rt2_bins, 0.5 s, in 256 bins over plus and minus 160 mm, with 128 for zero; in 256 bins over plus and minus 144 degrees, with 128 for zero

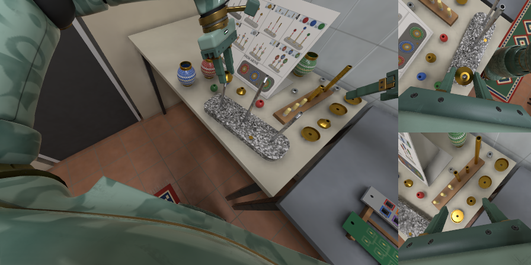R 583 -326 168, 46 12 -88, 26 -96 1, 80. L 554 54 163, -11 -41 -91, -97 25 0, 41. Base. Head 19 60. Camera 190 20 423, 48 16 -86, 32 -95 0

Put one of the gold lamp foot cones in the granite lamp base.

0 128 128 128 128 128 128 70 127 126 117 128 128 128 182 128 128 128 128 128
